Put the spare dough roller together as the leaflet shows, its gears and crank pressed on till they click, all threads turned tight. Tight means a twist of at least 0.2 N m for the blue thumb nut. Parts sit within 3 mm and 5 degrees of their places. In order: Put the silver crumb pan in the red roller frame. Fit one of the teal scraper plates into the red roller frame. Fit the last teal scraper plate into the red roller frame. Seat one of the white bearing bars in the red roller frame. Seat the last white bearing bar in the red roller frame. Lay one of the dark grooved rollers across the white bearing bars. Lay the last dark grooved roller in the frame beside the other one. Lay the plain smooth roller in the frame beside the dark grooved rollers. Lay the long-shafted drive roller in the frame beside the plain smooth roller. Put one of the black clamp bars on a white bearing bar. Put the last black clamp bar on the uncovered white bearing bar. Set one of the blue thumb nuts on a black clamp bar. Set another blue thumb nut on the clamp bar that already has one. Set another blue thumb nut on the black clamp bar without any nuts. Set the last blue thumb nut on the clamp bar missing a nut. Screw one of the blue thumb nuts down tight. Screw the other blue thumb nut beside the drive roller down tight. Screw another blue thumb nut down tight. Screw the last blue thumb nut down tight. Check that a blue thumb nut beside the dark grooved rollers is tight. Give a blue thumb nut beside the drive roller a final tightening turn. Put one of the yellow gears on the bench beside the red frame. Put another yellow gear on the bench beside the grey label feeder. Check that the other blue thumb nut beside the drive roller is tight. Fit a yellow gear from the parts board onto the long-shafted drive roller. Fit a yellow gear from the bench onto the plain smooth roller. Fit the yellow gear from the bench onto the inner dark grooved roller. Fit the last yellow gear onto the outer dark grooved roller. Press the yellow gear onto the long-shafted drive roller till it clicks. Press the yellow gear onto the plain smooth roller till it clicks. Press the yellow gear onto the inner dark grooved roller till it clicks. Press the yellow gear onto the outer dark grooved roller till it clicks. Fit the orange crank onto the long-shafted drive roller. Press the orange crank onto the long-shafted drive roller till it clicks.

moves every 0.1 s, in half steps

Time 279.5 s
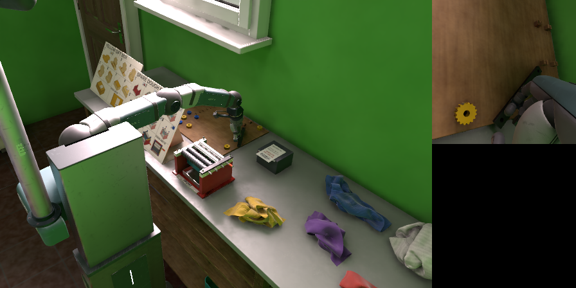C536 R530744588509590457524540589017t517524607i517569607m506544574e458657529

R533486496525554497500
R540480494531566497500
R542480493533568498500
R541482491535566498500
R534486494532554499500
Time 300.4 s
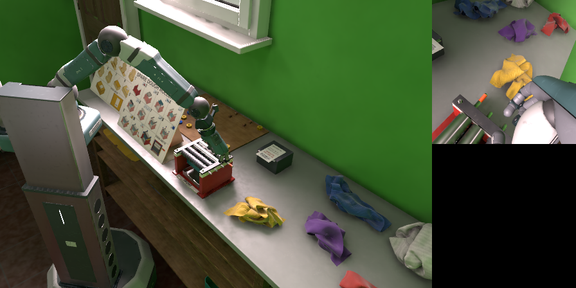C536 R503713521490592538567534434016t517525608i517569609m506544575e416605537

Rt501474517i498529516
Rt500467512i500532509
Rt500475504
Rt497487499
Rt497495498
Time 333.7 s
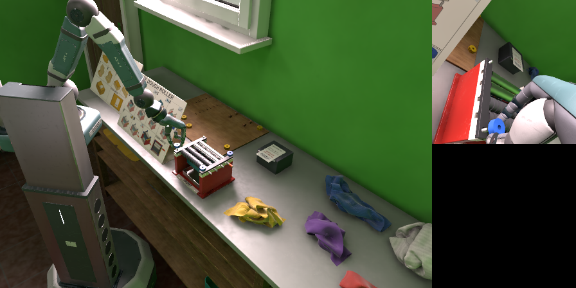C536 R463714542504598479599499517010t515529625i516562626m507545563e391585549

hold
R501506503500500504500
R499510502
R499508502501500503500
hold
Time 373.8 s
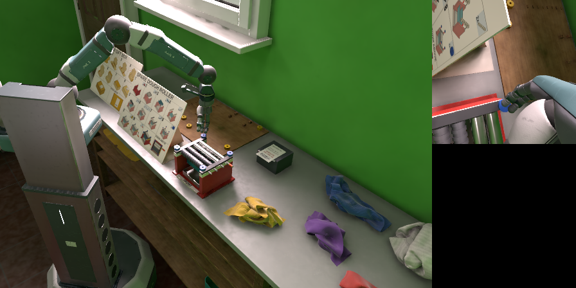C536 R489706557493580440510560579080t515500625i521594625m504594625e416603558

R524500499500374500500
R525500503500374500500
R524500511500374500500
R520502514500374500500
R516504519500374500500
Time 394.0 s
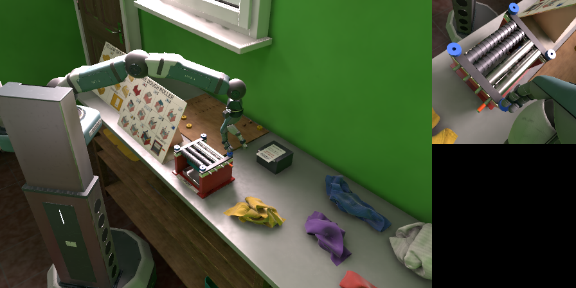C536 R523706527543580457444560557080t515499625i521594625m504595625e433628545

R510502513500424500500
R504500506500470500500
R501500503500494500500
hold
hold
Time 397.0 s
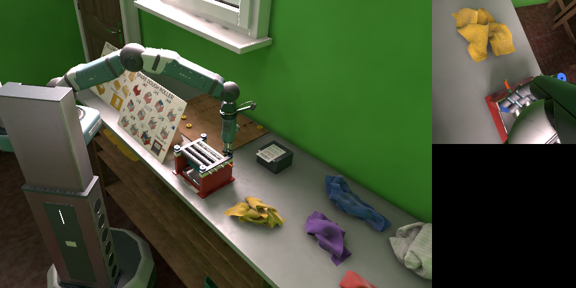C536 R521708540526580555467560427081t515499625i520594625m504595625e430622544

R518508481502628501500
R513508477502628501500i502510498m500500499
R509506476502618501500
R505496482501578503500i502510497m500499500
R500488494500524500500
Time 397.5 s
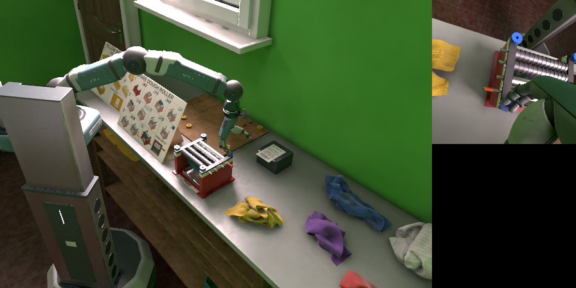C536 R526707534559580508421560490084t515499625i522601624m504595625e432626545

R497486507500456500500
R493490519500406500500i499495501
R489496522500380500500i499491503
R486500520500374500500
R481500516500374500500i499495501
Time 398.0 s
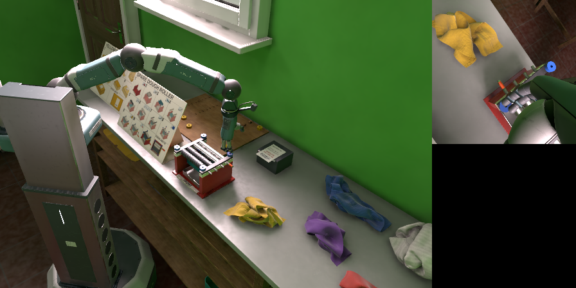C536 R522706540532580551457560432081t515499625i522596625m504595625e430622545

R478500513500374500500
R476498506500374500500
R476500501500374500500
R474500494500374500500
R475500492500374500500
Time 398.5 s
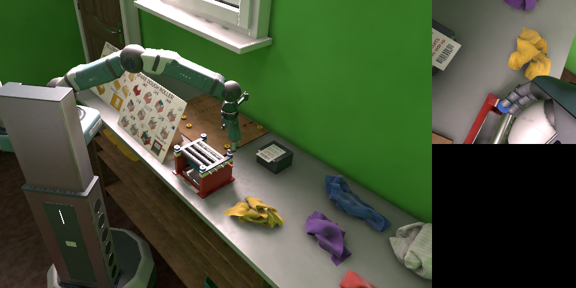C536 R514706540468580551542560432080t515499625i521594625m504595625e430623543

R480500486500374500500
R483500483500374500500
R487500478500374500500
R492498476500374500500
R497500473500374500500
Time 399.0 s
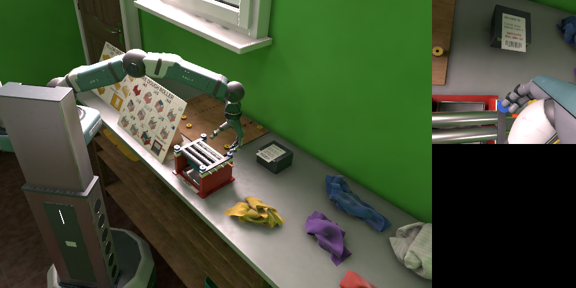C536 R509705533440580494579560508080t515499625i521594625m504595625e432627542

R503502475500374500500
R509500478500374500500
R514500480500374500500
R519500484500374500500
R522500487500374500500
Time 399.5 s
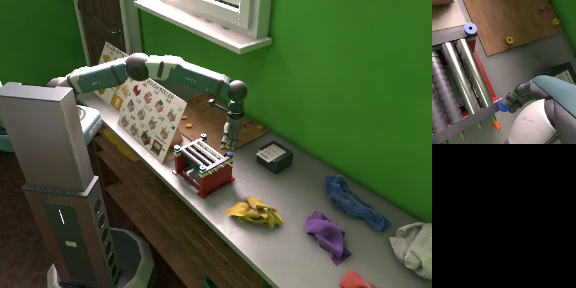C536 R513705526474580446535560572080t515499625i521594625m504595625e433630543

R522500493500374500500
R524500499500374500500
R525500503500374500500
R524502509500374500500
R520504514500374500500
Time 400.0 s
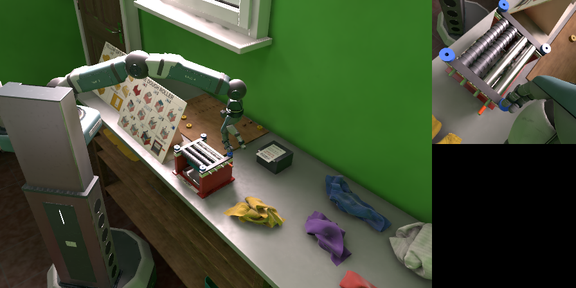C536 R523706527542580457444560557080t515499625i521594625m504595625e433629545

R517504517500382500500
R510502513500424500500
R504502506500468500500
hold
hold
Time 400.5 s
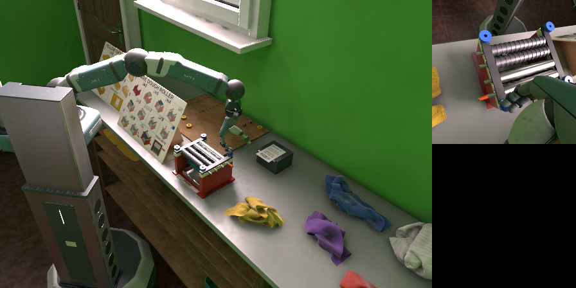C536 R525707530557580480425560526080t515499625i521594625m504595625e432627545

R500508500
R498516499500510500500
R492514493500550500500
R487506484500596500500
R483506483500622500500i500503500
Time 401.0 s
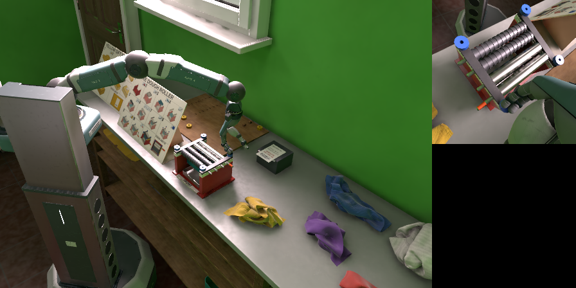C536 R523708527543580458443560556079t515499625i521591625m504594625e433629545

R480506486500628500500
R475504492500626500500i500505500
R474506496500628500500
R473506502500628500500i501506500
R476506508500628500500i501507499m501501501
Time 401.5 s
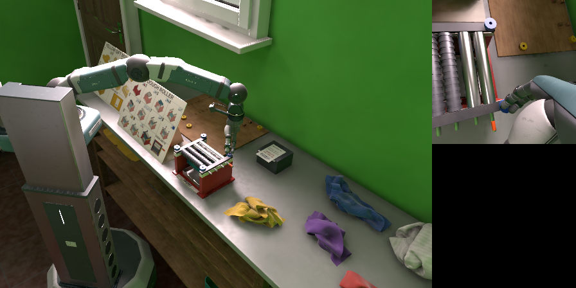C536 R514708526481580443526560576078t515499625i521590626m504594625e434632544

R478506513500628500500i501508499
R480506518500628500500i501509498
R487506523500626500500
R492506525502626501500i501509498
R498506527501628503500i501509498m500502500
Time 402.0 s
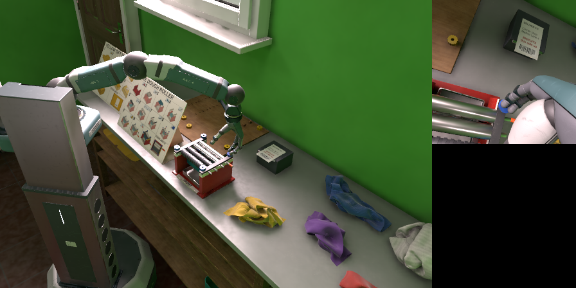C536 R509708532441580492580560510079t515499625i521592626m504593626e433628542

R503504527501628503500i501510498
R510506525500628500500
R515506523500628500500
R519506518500628500500i501509499
R522506515502626501500m500502500
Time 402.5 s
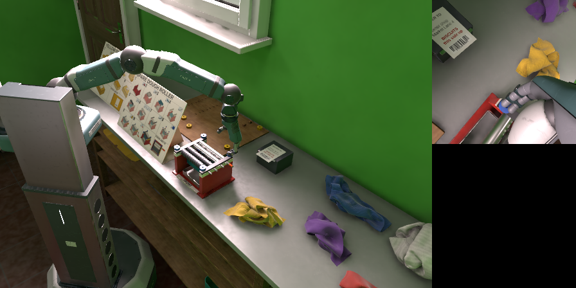C536 R513708540463580547551560438080t515499625i521594625m504594626e430624543

R524506509501626503500m500502499
R526506504501626503500i501509498
R527508496502628501500m500500499
R525508490500628500500m500499500
R521506485500628500500
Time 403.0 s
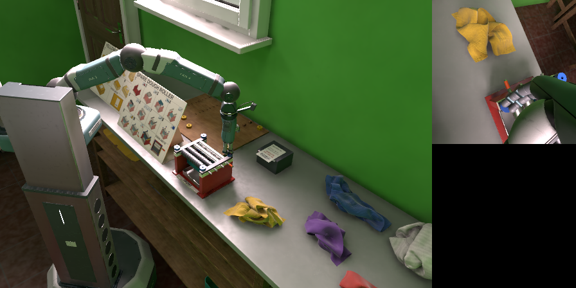C536 R522708540532580551459560432081t515499625i521594625m504595625e430623544

R518506481502628501500m500499501
R513506477501628503500
R509506478501618503500
R504496484500578500500
R500486494500524500500
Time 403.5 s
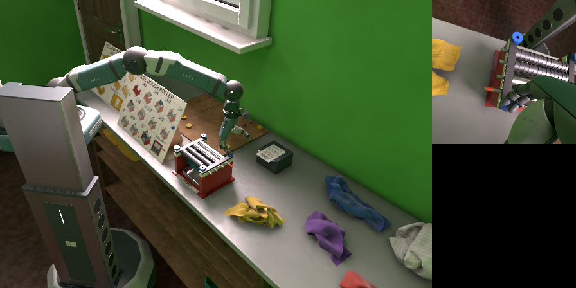C536 R526707534560580508421560489083t515499625i522600624m504595626e432626545

R495484507500458500500i500506499
R493490517500406500500i499496501
R489496522500380500500i499493502
R485500522500374500500i499493502
R481500516500374500500i500496501
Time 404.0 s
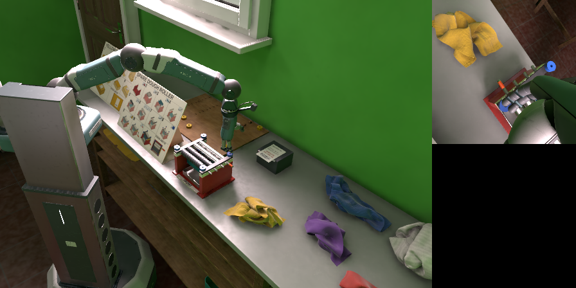C536 R522706540532580551457560432081t515499625i521596626m504595626e430622545

R478500513500374500500i500498500
R476498506500374500500
R476498501500374500500
R474500494500374500500
R476500491500374500500
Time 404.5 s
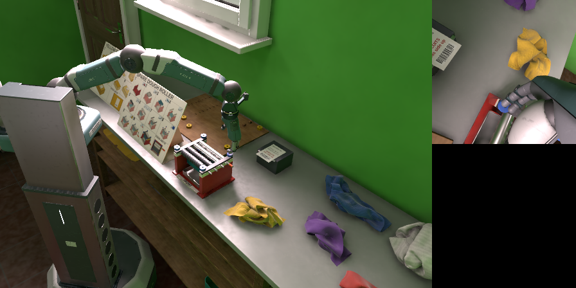C536 R514706540468580551542560432080t515499625i521594626m504595626e430623543

R480500486500374500500
R483500483500374500500
R487502478500374500500
R492500476500374500500
R497500475500374500500
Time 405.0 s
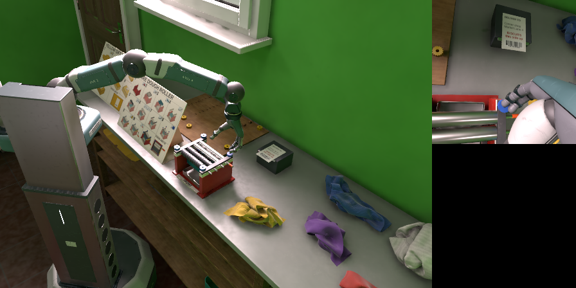C536 R509706534440580500580560500080t515499625i521594626m504595626e432627542

R503500475500374500500
R509500478500374500500
R514500480500374500500
R519500484500374500500
R522498487500374500500
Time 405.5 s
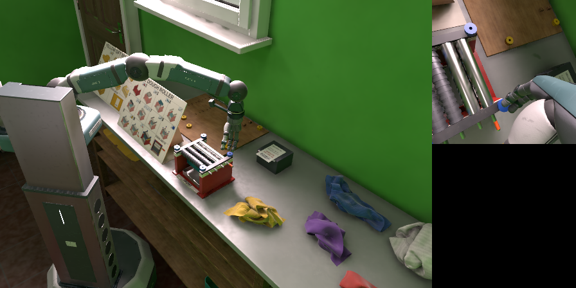C536 R514706526480580443527560575080t515499625i521594626m504595626e433630543

R522500493500374500500
R524500499500374500500
R525502503500374500500
R524502509500374500500
R520504514500374500500
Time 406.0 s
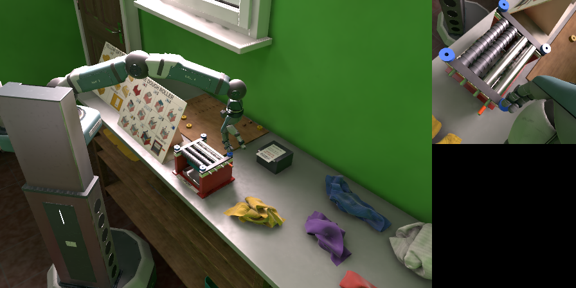C536 R522706526537580453451560563080t515499625i521594626m504595626e433629545

R517504517500382500500
R510502513500424500500
R504500506500470500500
hold
hold
R500510500500500500500
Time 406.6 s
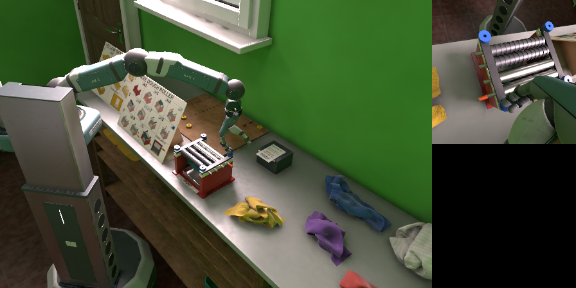C536 R525706530557580480425560527080t515499625i521594626m504595626e432627545

R498520499500508500500
R493518491500548500500
R487510484500594500500
R483508483500622500500
R480508486500628500500i500505499m500501500
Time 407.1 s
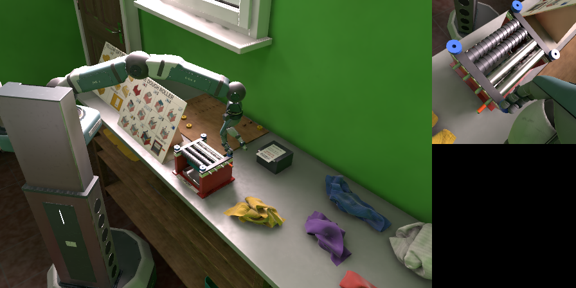C536 R522708527538580453449560562078t515499625i521590626m504593625e434630545

R478508491500628500500
R475510497500628500500i500507499m500502500
R476510501500628500500
R476510506500628500500i501509499m500503500
R478510513500628500500i501510499
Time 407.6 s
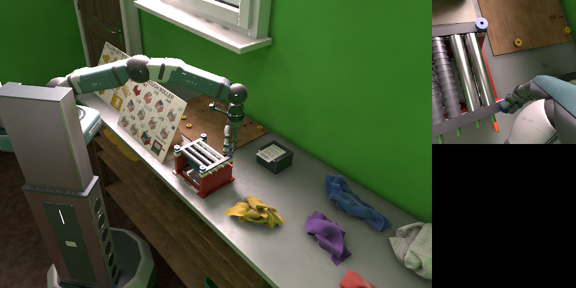C536 R514709526475580445534560572077t515499625i521590626m504593625e434632543

R481512516500628500500m500504501
R485512522500626500500i501511498
R491512524500626500500i501512498
R496514526501628503500i501513498m500505500
R503514527501628503500i501514498
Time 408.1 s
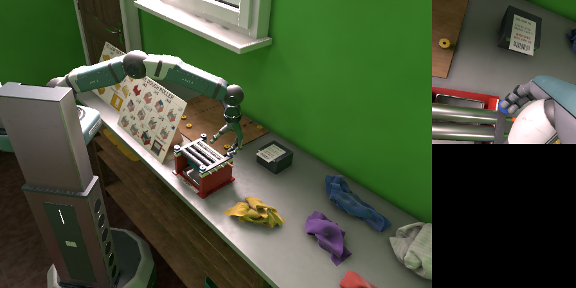C536 R509709533441581499581559501077t515499625i521590626m504592625e432628542

R510514525501628503500m500506500
R515516523501628503500i501515497
R521516519501626503500i501516497m500506500
R522516515501626503500i502517497m500507500
R526516510501628503500i502518496
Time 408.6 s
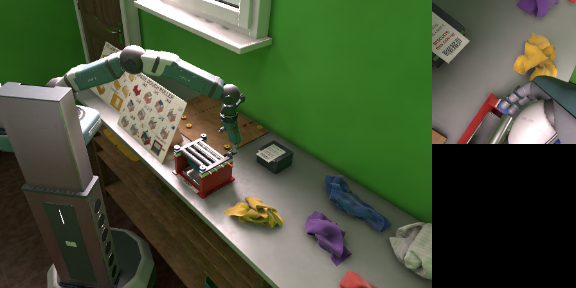C536 R514709540474580554537559429078t515499625i520591626m504593625e430623543

R528516505501628503500i502518496m501507500
R529516498501626503500i503518496m501507500
R526518493501626503500i503518496
R523518485501626503500
R520518482501626503500i503518496
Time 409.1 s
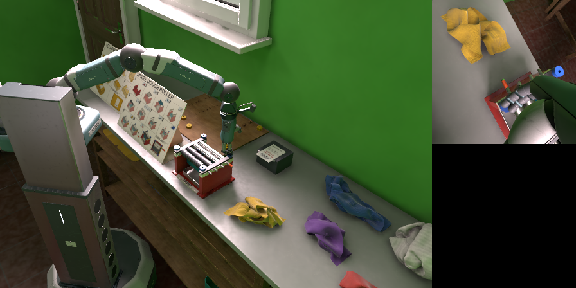C536 R522708540532580551459560431080t515499625i521593626m504595625e430623545

R516518476502628501500
R509518476500620500500
R505520482500578500500i502518495
Rm500504500
R500520496500506500500
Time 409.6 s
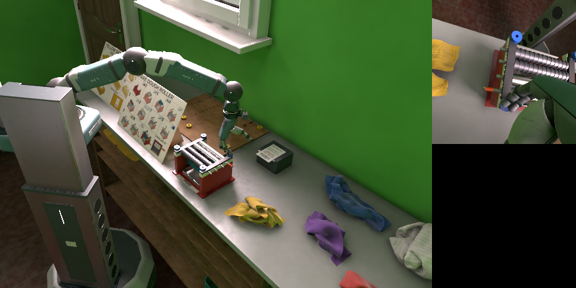C536 R526708534560580508421560490081t515499625i521593625m505596625e432626545

Rm500503500
R501514498
R500490500500496500500i502519495m500503501
R499464502500484500500
R496444505501456498500m500499500
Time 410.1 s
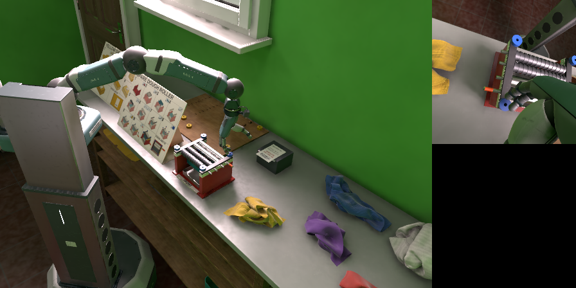C536 R526704534558580512422560484091t515499625i523611621m504599626e431625545

R492440510501426498500i499490503m500496500
R487450510501410498500i498484505
R482462508500406500500i498485504
R475472503500404500500
R471480497500404500500
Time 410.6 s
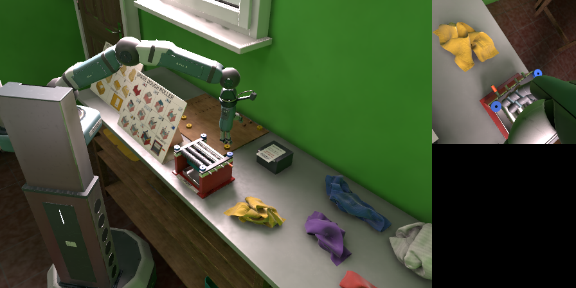C536 R520693537532580551458560432081t515499625i521595625m505595626e426617544

R466488493500404500500i500499500
R463494490500404500500
R461498485500406500500
R460500480500404500500
R459500478500404500500
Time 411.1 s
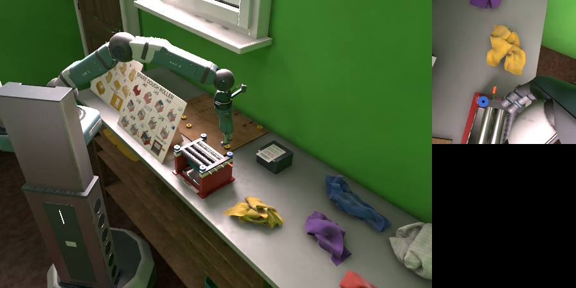C536 R509692534483580558523560424081t515499625i521594625m505595626e423612541

R461500474500404500500
R463500473500404500500
R464500471500404500500
R465502467500404500500
R468500466500404500500
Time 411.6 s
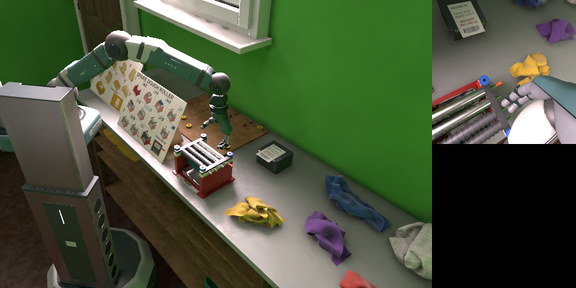C536 R498692525446580525573560467081t515499625i521594625m505595626e420610538

R473500466500406500500
R475500465499404502500
R478500463499404502500
R482500463500404500500
R485500466500404500500
